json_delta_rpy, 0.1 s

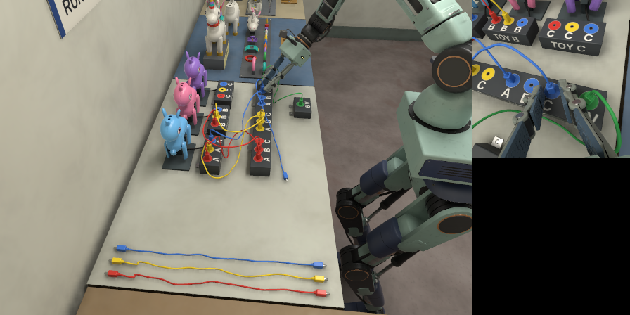R 509 -289 65, 57 40 -71, 58 -81 0, 26. Base. Camera 419 800 749, 13 -70 -70, -98 -19 1

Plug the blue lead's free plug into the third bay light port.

{"arm": {"position": {"x": -3.6, "y": -2.2, "z": 5.0}}}
